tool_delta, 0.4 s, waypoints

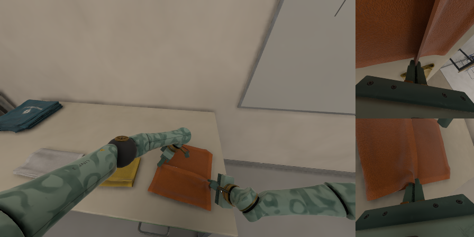R 156 598 235, -34 74 59, 22 -54 81, 3. L -96 600 335, -56 78 -27, -23 -46 -86, 3. Base. Head 7 40. Camera 1462, 0 64 77, 100 0 0

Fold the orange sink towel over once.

R499500503499500500499 L501497501499500500499 B500500500 E501500
